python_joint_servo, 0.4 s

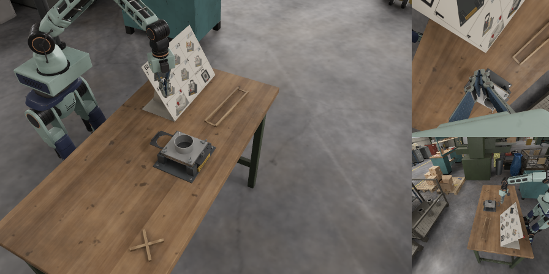R joints -41 48 -55 81 -140 -71 -158, 592 80 218, 0 0 -100, 63 77 0, 2. Torso joints 436. Base. Camera 1296 -865 1140, -33 61 -72, 89 47 -1
arm.servo_j([-0.710, 0.841, -0.952, 1.417, -2.447, -1.238, -2.761])
arm.gripper.move(0.002)
torso.move(0.436)
base.move(0.000, 0.000, 0.000)

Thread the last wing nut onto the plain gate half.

arm.servo_j([-0.492, 1.038, -0.875, 1.176, -2.366, -1.235, -2.741])
arm.gripper.move(0.000)
